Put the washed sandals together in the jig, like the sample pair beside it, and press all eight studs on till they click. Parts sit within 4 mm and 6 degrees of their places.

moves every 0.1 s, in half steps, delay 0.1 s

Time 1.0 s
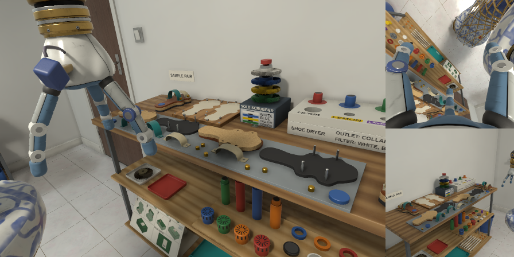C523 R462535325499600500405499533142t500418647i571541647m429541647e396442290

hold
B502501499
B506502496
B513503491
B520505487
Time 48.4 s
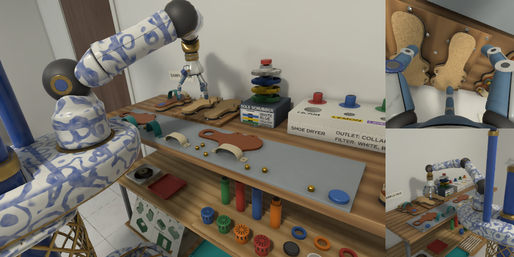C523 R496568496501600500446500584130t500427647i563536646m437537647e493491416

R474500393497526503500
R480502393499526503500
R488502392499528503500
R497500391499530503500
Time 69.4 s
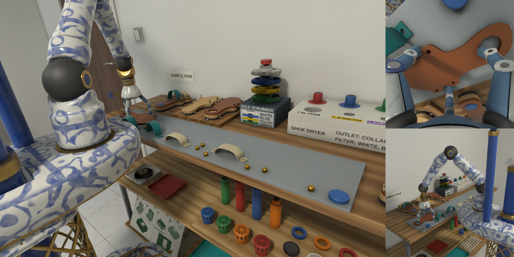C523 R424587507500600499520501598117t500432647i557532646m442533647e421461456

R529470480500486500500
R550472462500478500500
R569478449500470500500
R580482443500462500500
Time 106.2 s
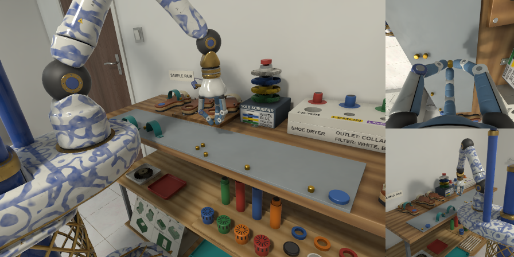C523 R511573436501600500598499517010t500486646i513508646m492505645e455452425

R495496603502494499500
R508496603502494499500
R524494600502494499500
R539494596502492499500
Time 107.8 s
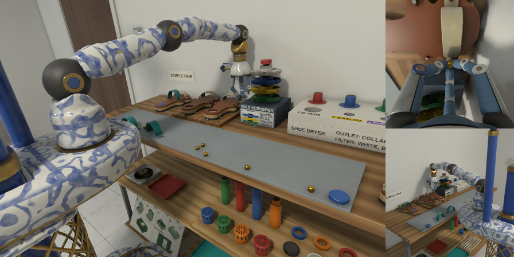C523 R548573497502600501595498532010t500486646i513508646m492505645e480503450

hold
hold
R500506500
R500512500502500499500
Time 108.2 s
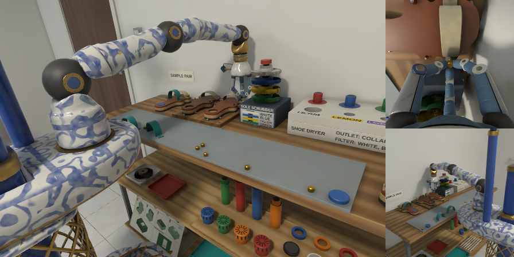C523 R549573497502600501595497532010t500486646i513508646m492505645e481504450

R500514500
R500514500
hold
hold
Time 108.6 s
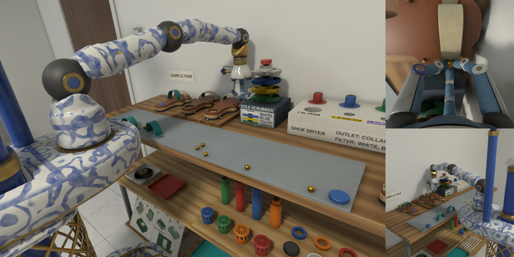C523 R549576498503600502595497532010t500486646i513508646m492505645e481504450

hold
Rt500502499i499498499
Rt500499500i499500500
Ri501500500m499501500
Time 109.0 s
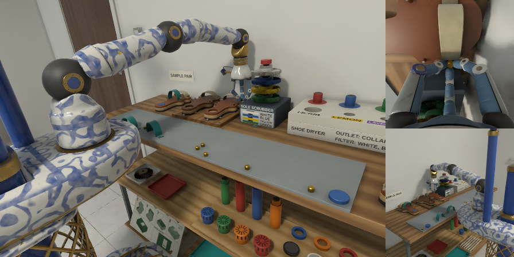C523 R549576498503600502595497532010t500486647i513509647m492505645e481504450

Rt500498500i502501500m498501500
Rt500498500m497502500
Rt500497500i503501500m497502500
Rt500497500m495503501
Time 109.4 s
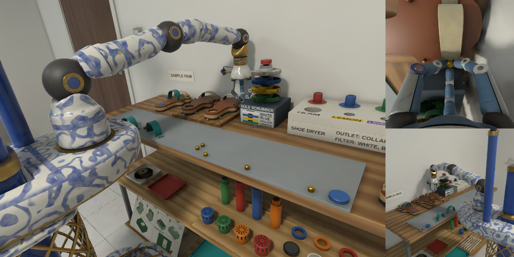C523 R549576498503600502595497532015t500483647i515510647m489506645e481504450

Rm495503502
hold
Rt500499500
Rm498501500
hold
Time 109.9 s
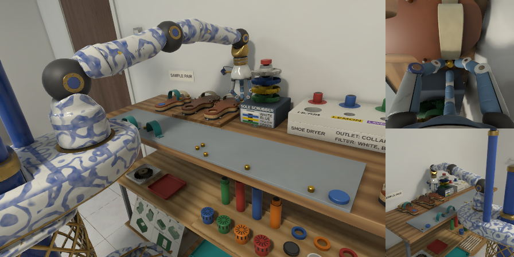C523 R549576498503600502595497532023t500481647i517510647m484510646e481504450

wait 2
R500488500t500505500i496497500m503498501
R500478500
R503480503t500505500i495497500m504498500
R506490506501498497500t500505500i495497500m505497500
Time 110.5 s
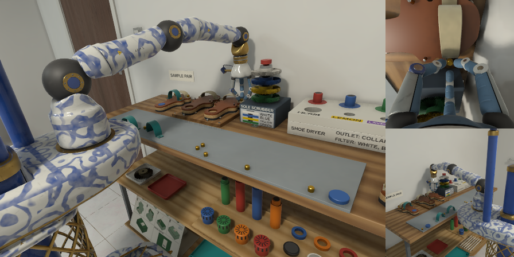C523 R549573498503600502595497532016t500485647i514508647m485508647e481504450

R504502505t500505500i495497500m505497500
R501506502t500505500i495497500m505497500
R501518502t500505500i495497500m505497500
R498528501t500505500i495497500m505497500
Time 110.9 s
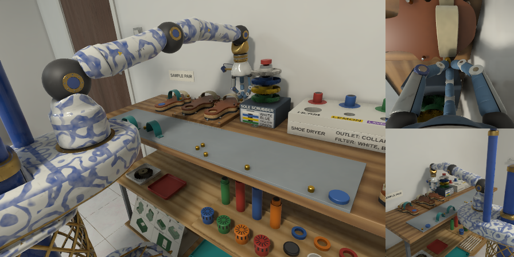C523 R550573499504600503594496533003t500491647i508505647m491505647e481505450

R497538499t500501500i498499499m502499499
R501546502t500509495i485491490m515491490
R503546503t500523484i468480470m532480470
R505544502t500533473i457473448m542474449
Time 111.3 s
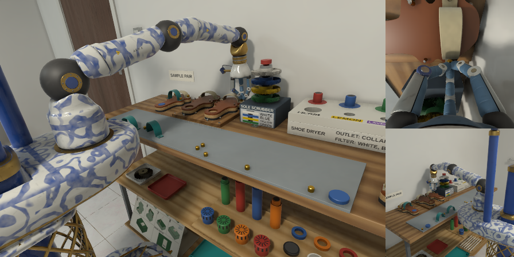C523 R548575498504600503594495533000t500496644i507506647m494505647e480503451

Rt500533472i457472444m542474446
R504538499i457473445
R504526501
R506510500
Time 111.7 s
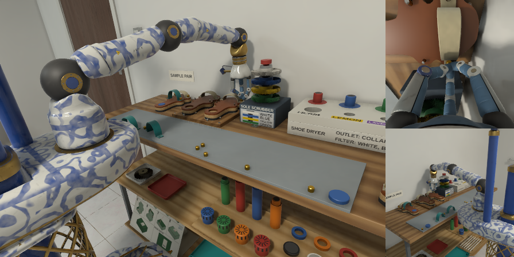C523 R549575499505600503594495533000t500499642i505505646m494505646e480504451

R506496500
R506486500t500529476i459474449m540474450
R502484499i460474450m540474451
Ri459473449m540474450
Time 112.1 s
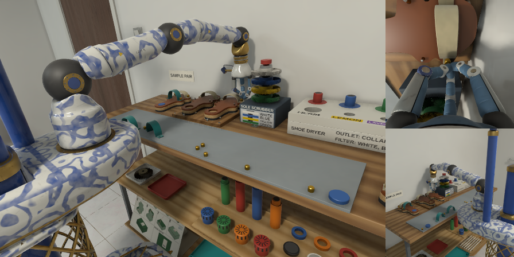C523 R550573499504600503594496533000t500499642i505506646m495506646e481505450

Rt500530475i459473448m541474449
Rt500530474i458473447m541474448
Ri459473447
R499500498t500520484i467478464m533478465
Rt500499498i490491489m510492490
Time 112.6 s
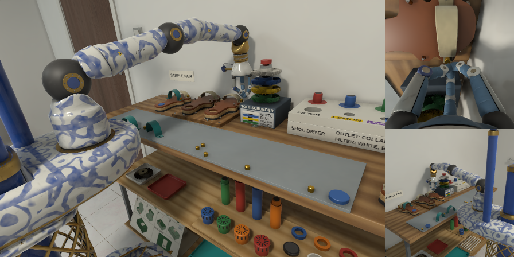C523 R550573499504600502594496533000t500499642i505506646m495506646e481505450

R501498496499500503500t500482504i510504500m490504500
R501500496t500482504i512506501m488506501
R501502496
R499502496
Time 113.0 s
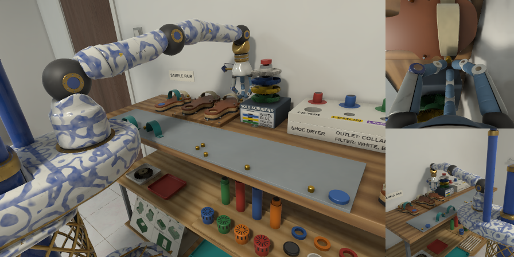C523 R550573498503600502594497533020t500481646i515510647m485509646e482506450

R499508498
R500514500i501500500
R498516501t500501500
R498514501i500499499m500499499
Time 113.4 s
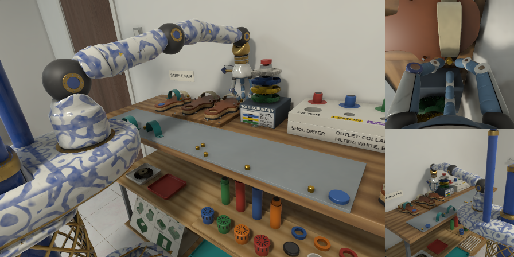C523 R550576497502600502594497533025t500479646i517511647m483511647e482506450

R500508500
Rm500499500
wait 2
Rt500505500i496498500m504498500
Rm505498500
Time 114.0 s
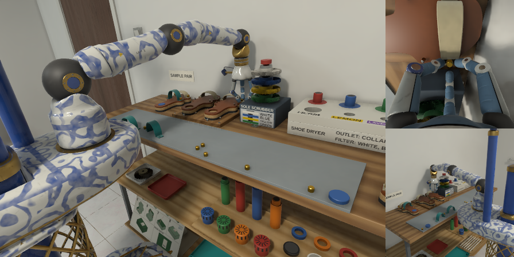C523 R550577497503600502594497533022t500481646i516509646m483509647e482506450

Rt500505500m505498500
Rt500500501i496498500m504498500
Rt500502499i499499499m502499499
Rt500503498i498498498m502498498
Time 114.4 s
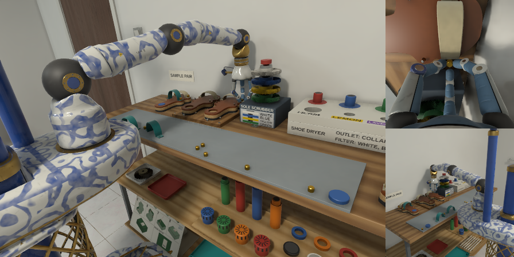C523 R550577498503600502594497533013t500484647i513508646m489507646e481506450

Rt500505498i497498498m503498498
R499496498
R499492498
R499490498t500503499i497497499
R500490500
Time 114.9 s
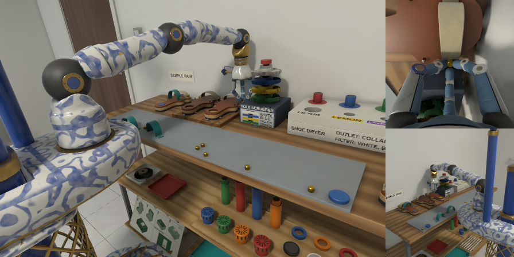C523 R549576497503600502594497533009t500487646i512508646m491505645e481505450

hold
Ri499499500
hold
hold
R497488497t500499500m499500500
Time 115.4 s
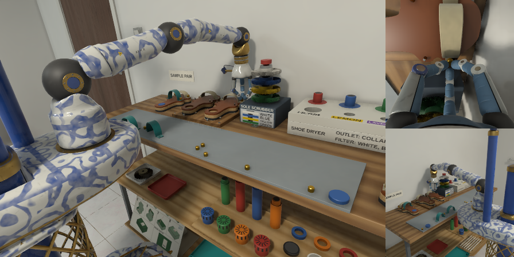C523 R549575497503600502594497533006t500489645i510506645m491505645e481505450

R489474493500498500500t500495500i503502500m496503501
R468472481500492500500t500491501i507504501m492505502
R447478468498486501500t500491501i508505501m491505501
R427484455498482501500m493504501
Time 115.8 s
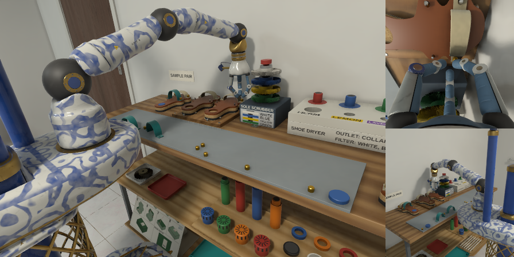C523 R543570493503600502592497538021t500480646i516509646m485509646e475488449

R416490446498480501500e437394482
R410496446499480503500
R408500453497480503500
R405502463497480503500
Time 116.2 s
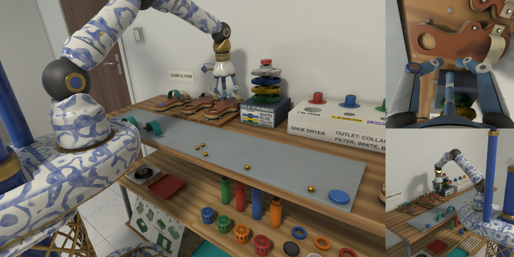C523 R524568482502600502585497552027t500478646i518511646m481511646e462467444

R402500472496482501500
R399500482496484501500
R397500489497484503500
R398500497499484503500
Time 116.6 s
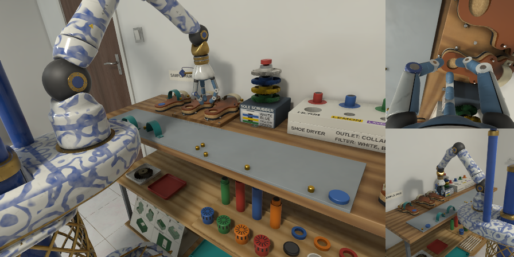C523 R502568478502600501578498563027t500478646i518511646m481511646e449456438

R398500505499486503500
R400500511499486503500
R400500515499488503500
R399500520499488503500
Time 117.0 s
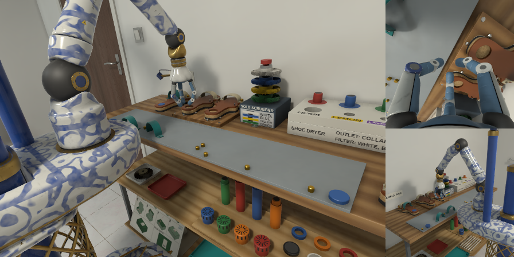C523 R479569480501600501571498571027t500478646i518511646m481511646e439450435

R400500522498488501500
R403500525498490501500
R402500527499490503500
R402500529499490503500
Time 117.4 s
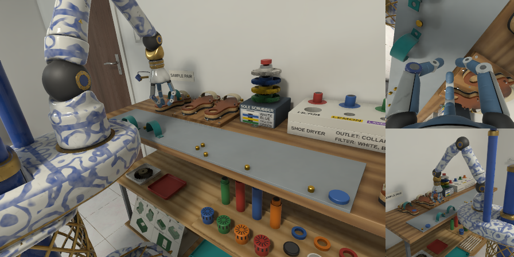C523 R460569484501600500565499576027t500478646i518511646m481511646e431448435

R403500531499490503500
R404500533501490502500
R404500535501492502500
R404500533500492500500
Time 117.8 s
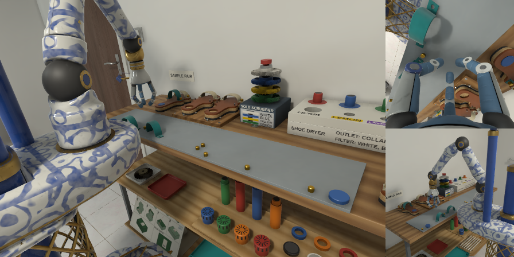C523 R436569492501600500559500581027t500478646i518511646m481511646e422448437

R404500533500490500500
R404500533499490503500
R404500535499490503500
R405502532501492502500
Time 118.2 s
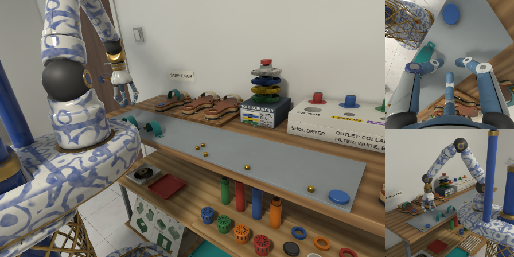C523 R414569500501600499552501585027t500478646i518511646m481511646e414450441

R407504532501492502500
R413514530501492502500
R423528529500492500500
R439542521500494500500
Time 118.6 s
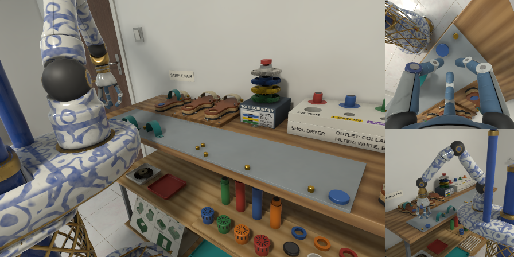C523 R397571506501600499548501588027t500478646i518511646m481511646e408453446

R456550515501496502500
R477544508
R492532503
R498516501
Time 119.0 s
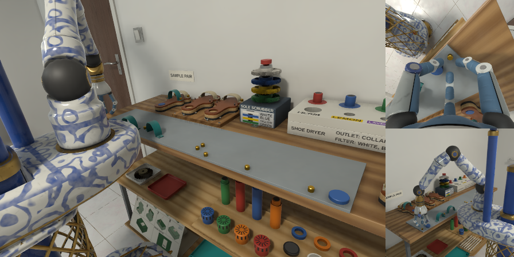C523 R389582509501600498546501589027t500478646i518511646m481511646e402461454

hold
R502500499
hold
hold
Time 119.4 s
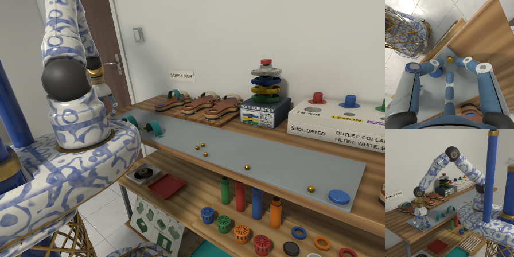C523 R389582509500600499546501589027t500478646i518511646m481511646e402461454

hold
R502510499
R502520499
R502520499
R502516499
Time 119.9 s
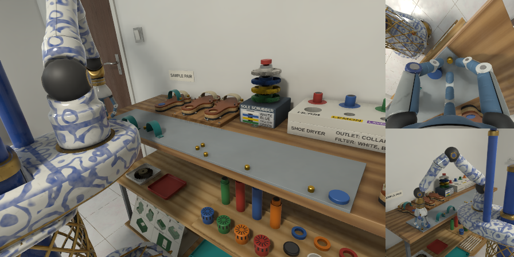C523 R389585508500600499546501589027t500478646i518511646m481511646e402463456

R500510500
hold
hold
hold
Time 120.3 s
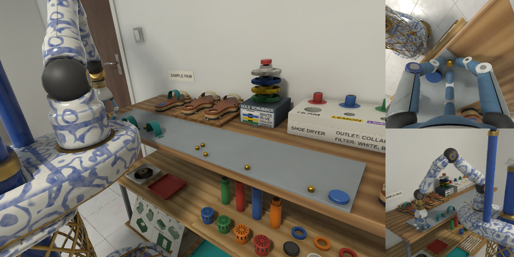C523 R389587509500600499546501589027t500478646i518511646m481511646e402464456

Rt500502500i498499500m502499500
Rt500508500i493496500m507496500
Rt500501499i498499499m502499499
Rt500503499i497498499m504498499
Rt500502499i497498498m504498498
Ri497498499
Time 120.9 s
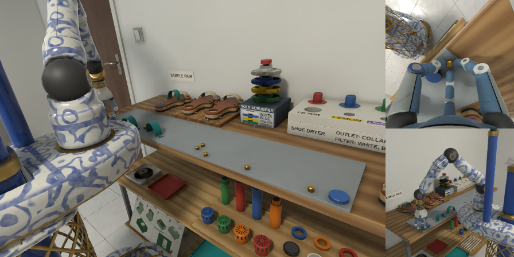C523 R389587509500600499546501589018t500482646i514508646m485509646e402464456

Rt500502501i498499501m502499501
Rt500498501i503501502m501499502
Ri503501501m501499502
Rt500502499i497498499m501499499
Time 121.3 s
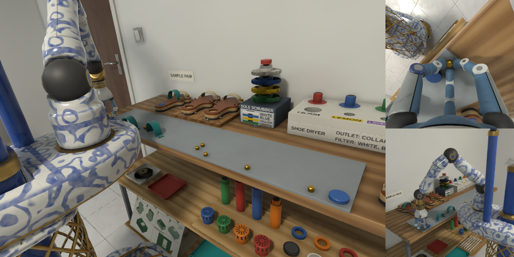C523 R389587509500600499546501589015t500484646i514508646m488507646e402464456

Rt500504499m502499498
Ri496498498
hold
Ri498497499
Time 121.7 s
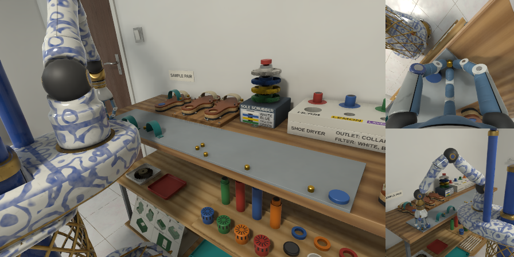C523 R389587509500600499546501589012t500485646i512508646m490506645e402464456

Rt500502499
R500496500
R500484500
R502468499
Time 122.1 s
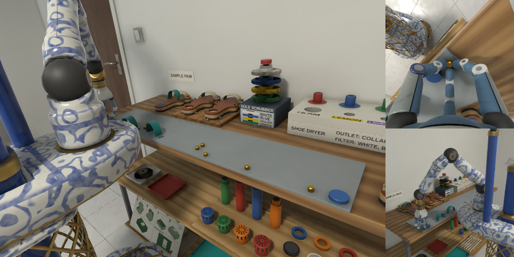C523 R389586509500600499546501589012t500485646i512508646m490506645e402463456

R513446495500502500500e504470469
R528432490500504500500
R551434482500508500500
R576446476500512500500
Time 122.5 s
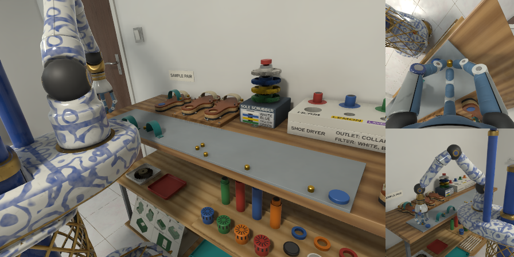C523 R393574507500600499548501588012t500485646i512508646m490506645e406455447

R591466471500516500500
R600484470499516498500
R602494471497516499500
R602498471498518501500
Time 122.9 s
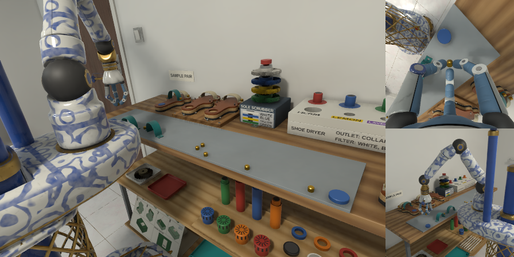C523 R414568501500600500557500582012t500485646i512508646m490506645e414450441

R605500474500518500500
R605500479499516498500
R606500487499516498500
R607500491499518498500
